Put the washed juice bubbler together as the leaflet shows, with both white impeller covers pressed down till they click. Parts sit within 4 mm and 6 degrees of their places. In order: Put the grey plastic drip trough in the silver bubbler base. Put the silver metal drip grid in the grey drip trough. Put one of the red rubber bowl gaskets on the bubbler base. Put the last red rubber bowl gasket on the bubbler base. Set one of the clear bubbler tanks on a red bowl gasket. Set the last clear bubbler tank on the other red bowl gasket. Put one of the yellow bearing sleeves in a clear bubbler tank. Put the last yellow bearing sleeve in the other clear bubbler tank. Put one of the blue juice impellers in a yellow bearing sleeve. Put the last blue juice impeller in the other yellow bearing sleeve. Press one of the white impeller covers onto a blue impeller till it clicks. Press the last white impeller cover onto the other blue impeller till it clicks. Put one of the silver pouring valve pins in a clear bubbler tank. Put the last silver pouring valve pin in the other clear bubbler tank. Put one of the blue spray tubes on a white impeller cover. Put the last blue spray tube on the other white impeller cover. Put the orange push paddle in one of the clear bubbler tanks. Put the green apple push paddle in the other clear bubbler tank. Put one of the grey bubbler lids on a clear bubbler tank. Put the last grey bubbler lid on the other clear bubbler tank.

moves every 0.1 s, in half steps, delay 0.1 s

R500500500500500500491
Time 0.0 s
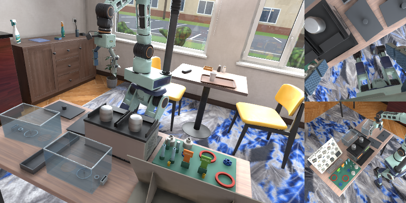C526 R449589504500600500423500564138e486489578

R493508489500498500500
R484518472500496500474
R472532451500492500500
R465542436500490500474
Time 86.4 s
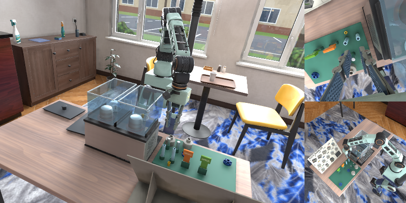C526 R540629439500600501411500547024e528521517

R510588457498504499500
R507586466497504501500
R505582478
R503580486
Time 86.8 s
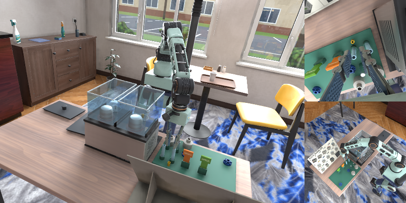C526 R542648431499600501413499549024e531536507

R500566494
R501544498
R500522500
R500506500
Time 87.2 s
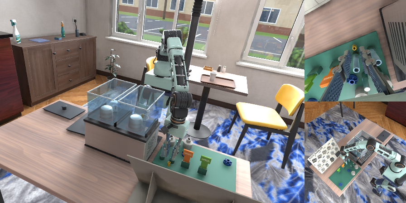C526 R542659430499600500413499549024e531542504

hold
hold
hold
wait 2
R499500497
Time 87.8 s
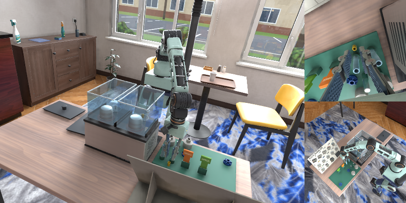C526 R542659431500600500413500549024e531542504

hold
R500500500
hold
hold
R502518501
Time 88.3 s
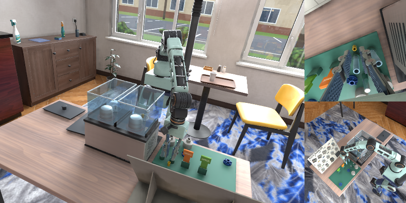C526 R542659430500600500413500549024e531542504

R503534499
R503542499
R502538501
R500532500
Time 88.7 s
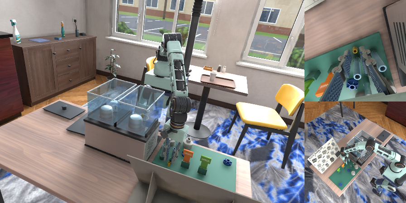C526 R542665430500600500413499549024e532547502

R500522500
R500510500
R500504500
hold
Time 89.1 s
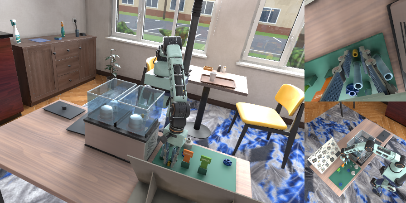C526 R542669430500600500413500549024e532549501

R500500500501500498476
hold
hold
hold
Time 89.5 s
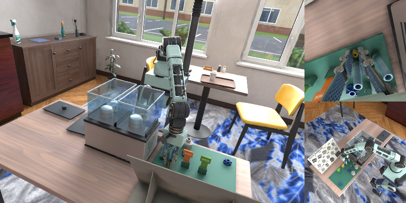C526 R542670430500600500413500549012e531549501

hold
hold
hold
hold
R500480500
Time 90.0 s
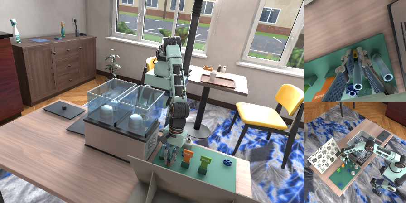C526 R542670430500600500413500549012e531549501

R500456500
R500432500
R500418500
R497404503
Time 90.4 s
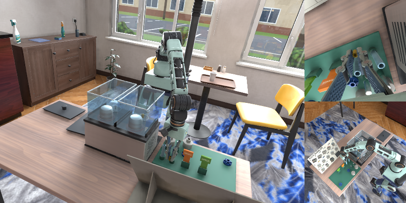C526 R542656430500600500413500549012e531540505

R492400506
R486400510e485446531
R479400514e482446534
R471400518e484446537
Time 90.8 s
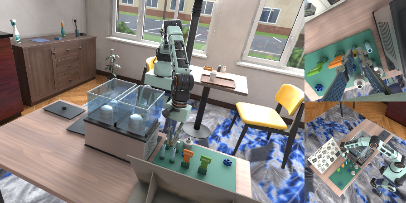C526 R539634432500600500413500549012e529527512

R470404522502498501500e485450539
R470408522
R468402521502498501500
R467402523
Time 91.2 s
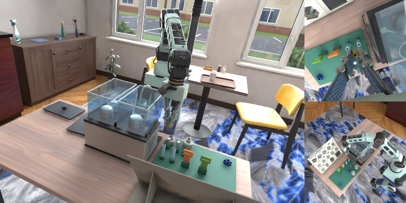C526 R532612437500600500412500548012e526516521

R467406523500498500500
R460408527500498500500
R451420532
R437442542502496501500
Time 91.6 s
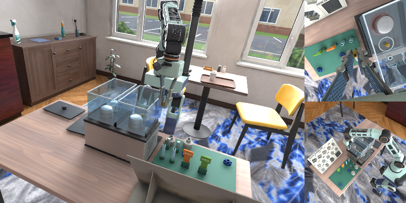C526 R523593443500600499412500547012e523508530

R426460551
R418482557502496501500
R413496559503496499500
R413504559500496500500
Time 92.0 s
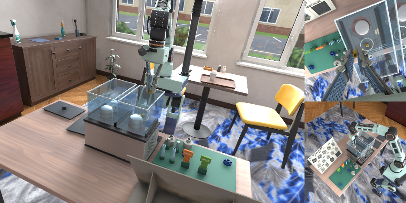C526 R506588455500600500410500544012e518501541

R415504558500496500500
R417504559502494501500
R413504559
R415506558500496500500
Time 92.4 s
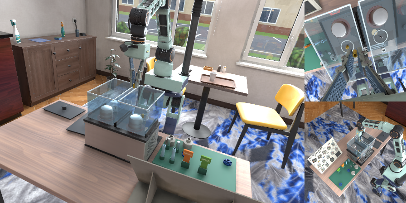C526 R487589468500600500408500540012e514498549

R415510558500496500500
R423524554502496501500
R435542544501496503500
R459564528
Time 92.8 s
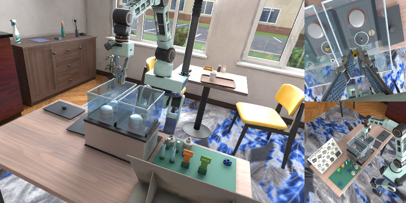C526 R470594480500600500407500537012e509497554

R481578513
R495586503
R498582499
R500564500
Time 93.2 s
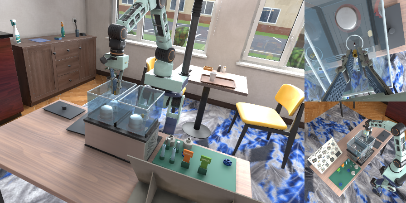C526 R468612481500600501407500537012e505501549

R502546501
R500526500
R500512500
hold
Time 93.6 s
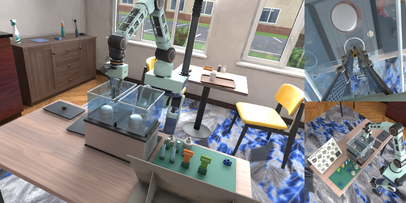C526 R468619481500600500407499537012e504502547

hold
hold
R502506501501498498500
R504512501501496498500
R503512499501496498500
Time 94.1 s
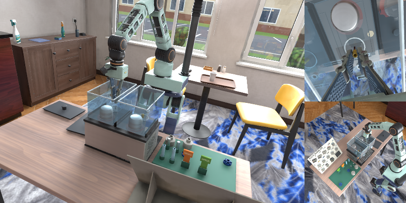C526 R468620481500600501407500536012e503503546

R501508498500496500500
R500508500500496500500
R501510503500496500500
R500510500500496500500
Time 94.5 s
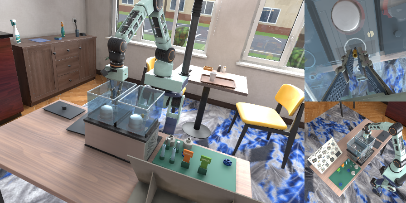C526 R468622481501600501406500533012e502503546

R500510500500496500500
R500506500500496500500
hold
hold
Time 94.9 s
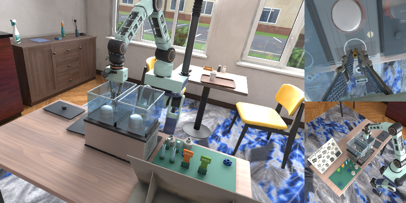C526 R468623481501600501405500530012e502504545

R500512500
R500522500
R500524500e487508496
R500518500500500500512
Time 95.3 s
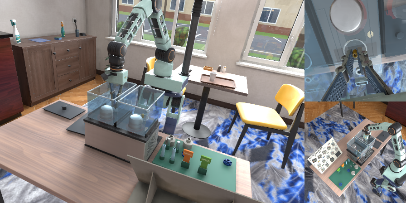C526 R469627481501600501405500531012e500505544

hold
hold
hold
R500496500
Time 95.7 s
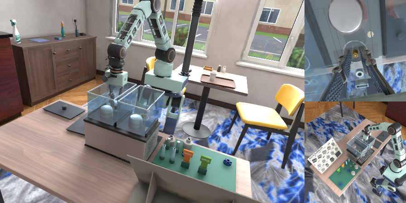C526 R468628481501600501405500530024e499506544

R500476500
R500450500
R500422500
R498402499
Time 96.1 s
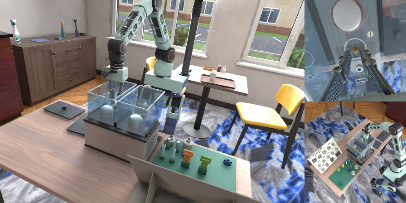C526 R468618481501600501405500531024e502502548

R501394498
R509396497
R532408492
R560426484500502500504
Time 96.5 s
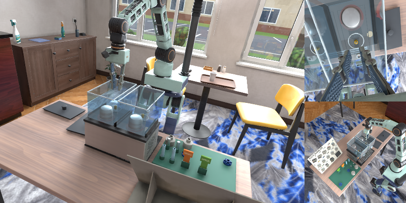C526 R471596480500600500405500531024e509497554

R585456478
R601484475500500500506
R604498473
R606500472501502498500
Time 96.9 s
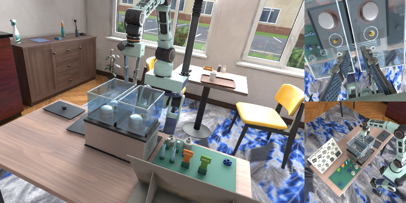C526 R492590475500600500405500531030e516494556

R606498472
R603500475500502500505
R608500475
R608500473
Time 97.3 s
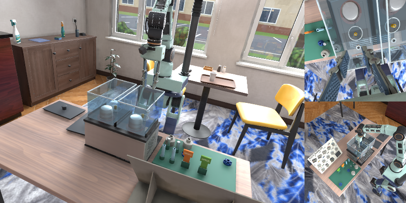C526 R515590470500600500406500533035e522494553

R604506471501502498500
R602516473501502498504
R599532476
R597542475
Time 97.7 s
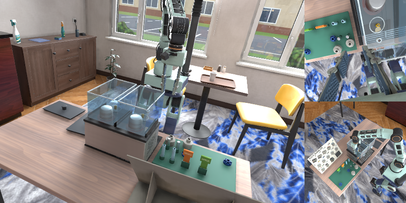C526 R538593464500600501406500534039e527497546

R590554477498502499500
R585564478498502499504
R585566480
R585566478
